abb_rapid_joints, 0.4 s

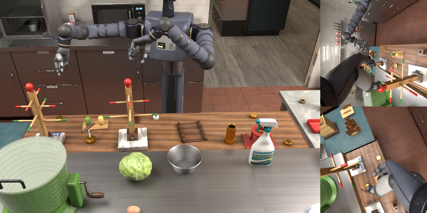R joints 80 74 -57 92 -105 93 -33, 572 -485 357, 69 35 -63, -30 -66 -69, 18, tips 15 23 124, 15 70 125, 7 43 74, -10 40 66, -21 39 59. L joints 84 13 -45 91 84 -86 -51, 534 -56 454, 53 -20 -83, 37 93 2, 51, tips 15 -14 124, 24 -79 125, 6 -80 125, -10 -40 66, -22 -39 60. Torso joints 794. Base. Camera 1843 384 1127, -79 -20 -57, -23 97 -2
T_ROB_R: MoveAbsJ [80.1,73.7,-57.5,91.7,-105.0,93.4,-32.7], vmax, fine, tool0;
T_ROB_R: g_MoveTo 18.2;
T_ROB_R: Set_thumb [14.7,23.4,123.9];
T_ROB_R: Set_index [15.1,70.3,125.4];
T_ROB_R: Set_middle [6.6,43.0,73.9];
T_ROB_R: Set_ring [-9.8,40.1,65.9];
T_ROB_R: Set_little [-21.3,39.3,59.4];
T_ROB_L: MoveAbsJ [83.7,12.5,-44.5,90.7,83.7,-86.1,-51.1], vmax, fine, tool0;
T_ROB_L: g_MoveTo 50.6;
T_ROB_L: Set_thumb [14.8,-13.9,124.2];
T_ROB_L: Set_index [23.9,-79.0,125.2];
T_ROB_L: Set_middle [6.1,-79.9,124.8];
T_ROB_L: Set_ring [-10.2,-40.2,65.8];
T_ROB_L: Set_little [-21.7,-38.9,59.8];
Set_torso [793.7];
Set_base [0.0,0.0,0.0];

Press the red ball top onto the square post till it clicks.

T_ROB_R: g_MoveTo 18.5;
T_ROB_R: Set_thumb [14.6,24.0,123.9];
T_ROB_R: Set_index [15.3,69.3,125.4];
T_ROB_R: Set_middle [6.6,43.1,74.1];
T_ROB_R: Set_ring [-9.8,40.1,65.6];
T_ROB_R: Set_little [-21.1,39.3,59.4];
T_ROB_L: MoveAbsJ [83.8,12.7,-44.3,91.7,84.0,-86.5,-50.0], vmax, fine, tool0;
T_ROB_L: g_MoveTo 50.5;
T_ROB_L: Set_thumb [14.6,-14.1,124.2];
T_ROB_L: Set_index [23.9,-78.9,125.2];
T_ROB_L: Set_middle [6.1,-79.8,124.8];
T_ROB_L: Set_ring [-10.2,-40.1,65.6];
T_ROB_L: Set_little [-21.4,-38.9,60.0];
